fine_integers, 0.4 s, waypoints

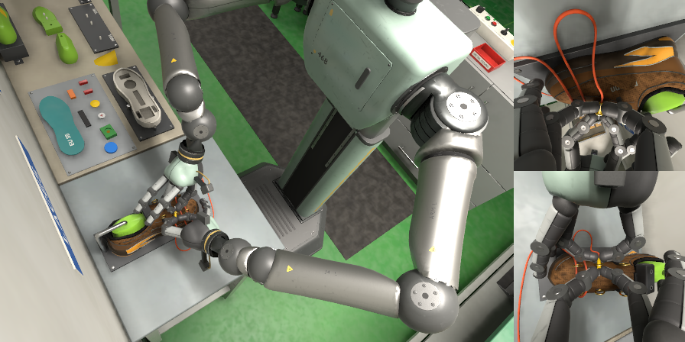R 549 16 925, 41 34 -85, 89 4 45, 0, tips 0 -10 145, 23 94 136, 0 8 146, -23 94 136. L 557 34 903, 19 -78 -59, 93 -4 36, 0, tips 0 11 129, 23 -85 141, 0 -7 131, -23 -85 142. Base. Camera 713 324 1779, -41 -30 -86, -82 54 20
54904,1556,92541,19503,21962,8345,29,0,-1024,14481,2303,9385,13590,0,774,14647,-2303,9385,13590,55726,3426,90285,17513,14048,-4781,18,0,1120,12905,2303,-8543,14144,0,-668,13064,-2303,-8453,14174,0,0,0

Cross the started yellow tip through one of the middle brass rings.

54897,1544,92544,19503,21963,8340,0,0,-836,14398,2303,9350,13615,0,332,14525,-2303,9350,13615,55736,3388,90276,17510,14048,-4782,469,0,1354,12905,2303,-8623,14069,0,-868,13066,-2303,-8428,14189,9,3,-1
